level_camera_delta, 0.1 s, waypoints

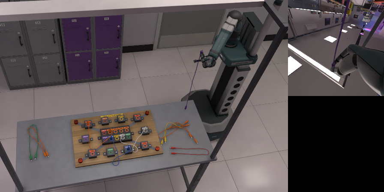R 459 1215 1344, -52 -86 -3, 6 0 -100, 1, tips 12 35 124, 16 58 125, 6 45 65. Base. Camera 1846, 8 77 63, 100 -10 0

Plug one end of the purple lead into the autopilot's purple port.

R533452480500501500499t502506499i501495498m500500500
